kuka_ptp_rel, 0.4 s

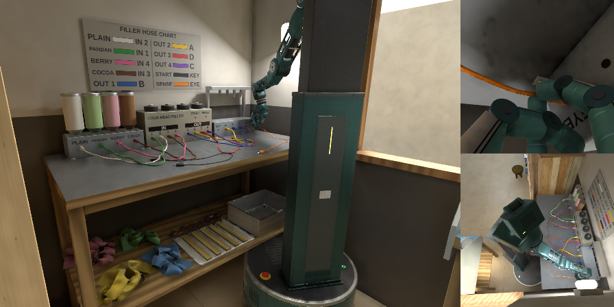R joints -11 34 41 -11 -89 -16, 566 74 46, 40 10 -91, 77 50 39, 14, tips 0 29 106, 7 4 148, -7 4 148. Torso joints 792. Base. Camera -1034 522 298, 95 -17 -25, -17 -99 1

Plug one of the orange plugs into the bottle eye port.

PTP_REL {A1 1.02, A2 -8.20, A3 15.72, A4 -0.02, A5 -6.89, A6 -2.40}
GRIP(21.0)
SET_base({forward 0.5, left 0.0, turn_left 0.10})
